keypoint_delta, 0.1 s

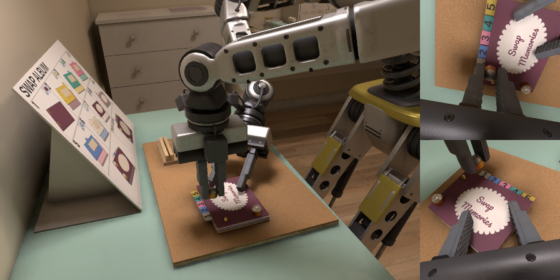R 14 363 536, -37 53 -76, -90 0 44, 48. L -13 331 467, 0 100 0, 96 0 28, 16. Base. Camera 404, -2 45 89, 100 5 0

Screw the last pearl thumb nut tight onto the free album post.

R501509500502506504502506503 L515498477481500504519500498 B500500500
